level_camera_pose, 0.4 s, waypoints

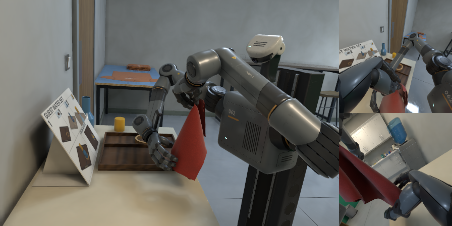R 64 422 889, 89 34 -30, -32 1 -95, 72, tips 17 2 124, 28 91 125, 6 91 125, -17 92 121. L 103 210 892, 42 76 49, 77 -1 -64, 0, tips 16 -38 124, 24 -50 125, 6 -49 125, -13 -48 121. Base. Camera 543, 2 28 96, 100 -9 0
R516605472589534470468501405072t500500500i500500500m500500500r500500500 L526552473542576549577499436000t500500500i500500500m500500500r500500500 B500500500

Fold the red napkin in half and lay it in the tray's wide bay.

R515605473589534470468501405064t500503500i500495500m500495500r500495500 Lt507461478i498524487m500513492r500499500
